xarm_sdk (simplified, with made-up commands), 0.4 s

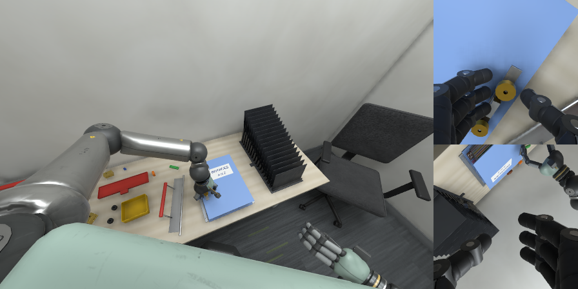R 272 -276 240, 68 69 -26, -41 65 64, 32, tips 0 -26 145, 23 23 147, 0 24 147, -23 24 146. L 396 117 85, 5 -3 -100, -83 56 -5, 34, tips 0 26 145, 23 -24 146, 0 -25 147, -23 -24 147. Base. Head 10 50. Camera 129 12 797, 63 11 -77, 17 -98 0
right.set_servo_cartesian([272.2, -276.2, 239.7, 112.5, 46.3, 152.0])
right.set_gripper_position(214)
right.move_thumb(0.0, -25.9, 144.6)
right.move_index(23.0, 23.3, 146.7)
right.move_middle(0.0, 23.5, 146.6)
right.move_ring(-23.0, 23.8, 146.3)
left.set_servo_cartesian([396.1, 116.9, 84.7, -176.9, 0.2, -124.1])
left.set_gripper_position(227)
left.move_thumb(0.0, 26.4, 144.7)
left.move_index(23.0, -24.0, 146.1)
left.move_middle(0.0, -24.9, 147.1)
left.move_ring(-23.0, -24.2, 146.7)
base.move(0.0, 0.0, 0.0)
head.move(10.1, 50.0)

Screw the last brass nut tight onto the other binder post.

right.set_servo_cartesian([272.2, -276.7, 239.5, 112.5, 46.3, 152.1])
right.set_gripper_position(215)
right.move_thumb(0.0, -25.6, 144.5)
right.move_index(23.0, 23.1, 146.4)
right.move_middle(0.0, 23.0, 147.0)
right.move_ring(-23.0, 23.9, 146.2)
left.set_servo_cartesian([397.6, 117.2, 79.5, -176.8, 0.3, -124.9])
left.set_gripper_position(136)
left.move_thumb(0.0, 19.9, 144.7)
left.move_index(23.0, -18.0, 146.1)
left.move_middle(0.0, -17.0, 146.7)
left.move_ring(-23.0, -16.6, 146.7)
base.move(0.1, 0.2, 0.0)
